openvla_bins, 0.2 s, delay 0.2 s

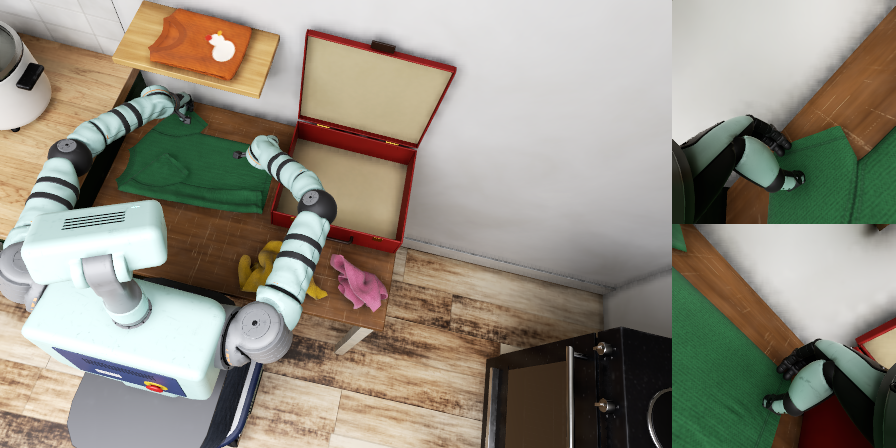R -209 -217 1394, -12 38 92, 23 -89 40, 32, tips 13 17 105, 18 62 105, 4 62 105. L -478 -352 1415, -12 38 92, -23 89 -40, 32, tips 12 -17 105, 18 -62 105, 3 -62 105. Base. Camera 2036, 12 -38 -92

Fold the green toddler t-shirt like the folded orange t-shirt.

128 129 129 128 128 128 103 128 128 128 128 128 128 128 128 128 129 129 129 128 128 128 102 128 128 128 128 128 128 128 129 127 128 128 128
